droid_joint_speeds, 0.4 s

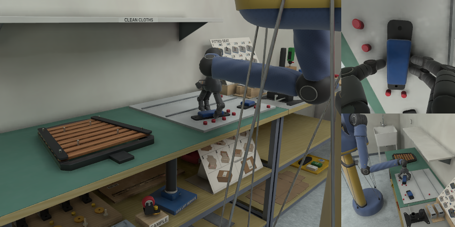R joints -16 11 28 108 63 -109 -40, 349 -624 785, 0 0 -100, 69 -73 0, 58, tips 0 -41 165, 15 40 167, -15 39 167. Torso joints 924. Base. Camera 82 763 1199, 30 -91 -28, -95 -32 0

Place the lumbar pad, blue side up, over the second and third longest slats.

[0.00, 0.00, 0.00, 0.00, 0.00, 0.00, 0.00, 0.69, 0.000, 0.010, -0.015, 0.000, -0.016, -0.018, 0.000, -0.012, -0.017, 0.000, 0.000, 0.000, 0.000]
